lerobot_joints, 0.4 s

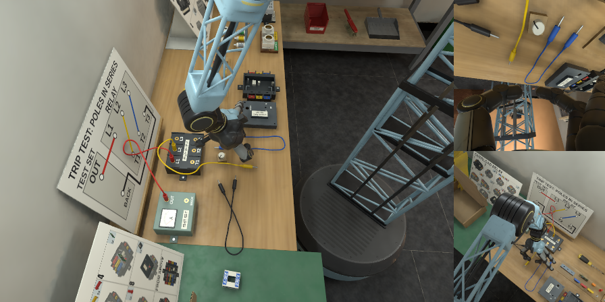R joints 39 80 -3 82 -13 49 91, 432 -403 110, -51 16 -84, -47 -87 12, 23, tips 0 -24 158, 30 125 157, 0 22 160, -30 125 157. Torso joints 929. Camera 845 -87 872, -38 -37 -85, -70 71 1
{"j1.pos": 39.2, "j2.pos": 80.4, "j3.pos": -2.5, "j4.pos": 81.9, "j5.pos": -12.7, "j6.pos": 48.6, "j7.pos": 91.0, "grip.pos": 15, "thumb_x.pos": 0.0, "thumb_y.pos": -24.5, "thumb_z.pos": 157.6, "index_x.pos": 30.3, "index_y.pos": 124.9, "index_z.pos": 156.8, "middle_x.pos": 0.0, "middle_y.pos": 21.9, "middle_z.pos": 160.5, "ring_x.pos": -30.3, "ring_y.pos": 124.6, "ring_z.pos": 157.1, "t1.pos": 929.1}

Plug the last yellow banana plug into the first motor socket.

{"j1.pos": 40.6, "j2.pos": 82.3, "j3.pos": -1.7, "j4.pos": 79.5, "j5.pos": -8.3, "j6.pos": 49.5, "j7.pos": 94.9, "grip.pos": 15, "thumb_x.pos": 0.0, "thumb_y.pos": -25.0, "thumb_z.pos": 157.9, "index_x.pos": 30.3, "index_y.pos": 124.7, "index_z.pos": 157.5, "middle_x.pos": 0.0, "middle_y.pos": 21.8, "middle_z.pos": 160.5, "ring_x.pos": -30.3, "ring_y.pos": 124.9, "ring_z.pos": 157.0, "t1.pos": 929.0}
